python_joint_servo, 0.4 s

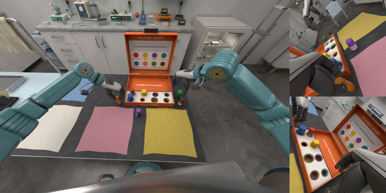R joints 44 52 -29 128 52 -86 30, 470 -230 152, 0 0 -100, 94 34 0, 53, tips 15 13 124, 21 81 126, 4 81 125. L joints 67 31 -60 82 89 -72 -49, 522 101 67, 0 0 -100, -2 100 0, 14, tips 15 -30 124, 22 -59 125, 4 -60 125. Torso joints 276. Base. Head -8 52. Camera 155 -10 523, 61 -9 -79, -14 -99 0
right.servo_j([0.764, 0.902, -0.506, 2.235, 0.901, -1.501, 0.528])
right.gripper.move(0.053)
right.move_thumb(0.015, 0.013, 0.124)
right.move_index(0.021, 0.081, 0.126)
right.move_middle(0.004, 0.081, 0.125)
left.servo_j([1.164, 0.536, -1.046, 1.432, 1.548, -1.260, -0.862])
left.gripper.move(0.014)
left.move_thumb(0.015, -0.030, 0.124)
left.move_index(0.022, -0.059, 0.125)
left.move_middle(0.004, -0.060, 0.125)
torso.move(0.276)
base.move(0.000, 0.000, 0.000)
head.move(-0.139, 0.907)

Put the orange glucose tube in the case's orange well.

right.gripper.move(0.054)
right.move_thumb(0.015, 0.012, 0.124)
right.move_index(0.021, 0.082, 0.126)
left.servo_j([1.249, 0.557, -1.045, 1.484, 1.595, -1.313, -0.789])
left.gripper.move(0.000)
left.move_thumb(0.016, -0.042, 0.120)
left.move_index(0.021, -0.050, 0.122)
left.move_middle(0.004, -0.055, 0.123)
